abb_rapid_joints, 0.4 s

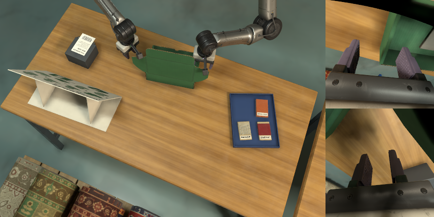R joints 74 35 -109 96 72 -64 -5, 485 -167 131, 0 0 -100, 96 -30 0, 33. L joints 13 24 -35 113 29 -108 57, 386 169 124, 0 0 -100, 24 -97 0, 69. Torso joints 499. Base. Camera 1174 362 1449, -35 -18 -92, -44 90 -1
T_ROB_R: MoveAbsJ [73.5,34.6,-109.0,96.0,71.7,-64.2,-4.8], vmax, fine, tool0;
T_ROB_R: g_MoveTo 33.5;
T_ROB_L: MoveAbsJ [12.7,24.4,-34.9,113.4,28.8,-107.9,56.6], vmax, fine, tool0;
T_ROB_L: g_MoveTo 69.3;
Set_torso [499.4];
Set_base [0.0,0.0,0.0];

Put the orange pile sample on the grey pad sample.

T_ROB_L: MoveAbsJ [8.7,34.8,-25.8,112.6,35.6,-102.3,50.1], vmax, fine, tool0;
